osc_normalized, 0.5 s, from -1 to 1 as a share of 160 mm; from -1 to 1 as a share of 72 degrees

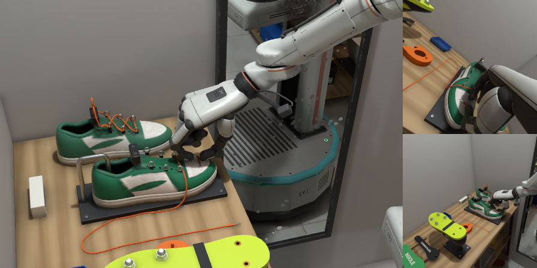R 579 -259 64, 23 3 -97, 95 22 23, 3, tips 24 49 155, 26 84 157, 9 62 105, -14 57 94, -31 56 84. Base. Camera 624 727 918, -5 -78 -62, -100 6 0

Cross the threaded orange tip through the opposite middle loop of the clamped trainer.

[-0.014, -0.008, -0.024, 0.000, -0.006, 0.000, 1.00, -0.005, 0.029, 0.000, 0.000, -0.030, 0.001, 0.000, 0.000, 0.000, 0.000, 0.000, 0.000, 0.000, 0.000, 0.000, 0.000, 0.000, 0.000]
